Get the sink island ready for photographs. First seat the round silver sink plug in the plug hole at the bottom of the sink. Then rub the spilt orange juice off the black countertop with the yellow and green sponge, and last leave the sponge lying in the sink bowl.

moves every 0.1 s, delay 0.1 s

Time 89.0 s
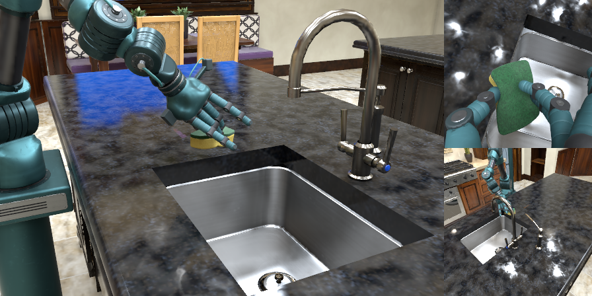C521 R497582487552578534567487427031t500467645i535593637m512509646r488522648l465597634

R538525480500507500500m500501500l500501499
R542538482500508500500t500505499i500502499
R543548486500508500500i500503498r500492498l500505496
R539556493500507499500t500506499i500504497
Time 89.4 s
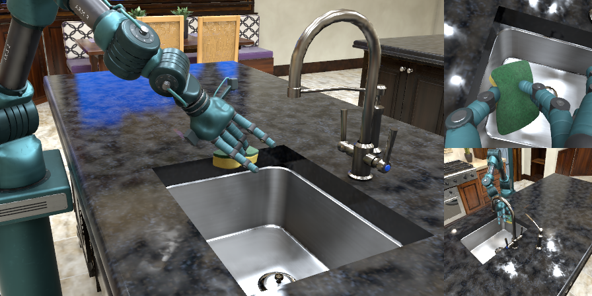C521 R511594480555578530560488421031t500467645i535593637m512509646r488522648l465594637

R535562499500506499500t500508499i500501499m500499500r500491498l500504497
R530564503499505499500t500509498i500497502m500498499r500489497l500501499
R528566506499504499500i500494504l500498501
R524566505500504499500t500508499i500494504m500499500r500490498l500497502
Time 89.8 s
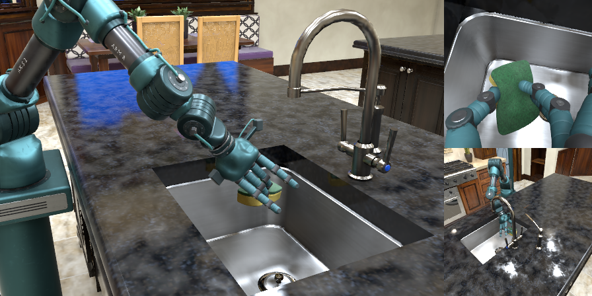C521 R526621479557578525554487417030t500467645i535593637m512508645r488522648l465596635

R521567505500503499500t500507499l500496502
R516561503t500506499i500499501m500501501r500491498l500496503
R510552503t500505499i500502499l500497502
R505541501500501500500i500504498m500502500r500492497l500501500
